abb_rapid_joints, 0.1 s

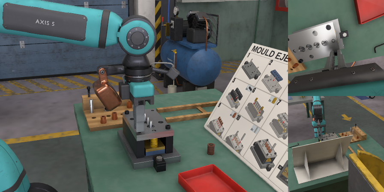R joints 13 -30 130 0 79 168, 348 -67 104, 1 0 -100, -1 -100 0, 11. Camera 171 -744 431, 26 91 -34, 96 -27 -1
MoveAbsJ [13.1,-29.7,129.8,-0.1,79.4,167.8], vmax, fine, tool0;
g_MoveTo 10.5;

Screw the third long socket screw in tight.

MoveAbsJ [13.2,-29.6,129.8,0.0,79.3,144.7], vmax, fine, tool0;
g_MoveTo 25.5;
